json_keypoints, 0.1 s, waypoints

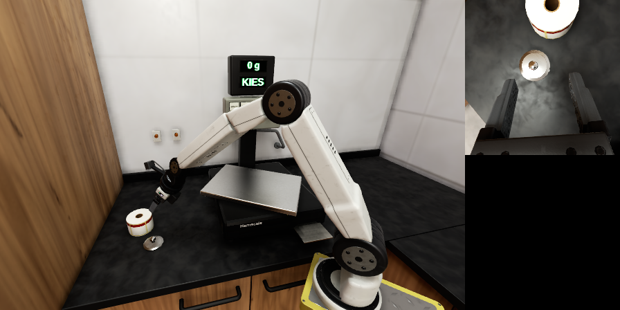R 667 49 162, 56 11 -82, 20 -98 0, 52. Camera 159 401 573, 49 -78 -39, -85 -53 0
{"arm": {"points": [599.9, 35.1, 260.7, 659.8, 84.0, 162.2, 674.2, 13.7, 162.2]}}

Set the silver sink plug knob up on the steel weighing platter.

{"arm": {"points": [603.6, 42.6, 236.9, 662.2, 98.6, 138.6, 679.7, 15.0, 138.6]}}
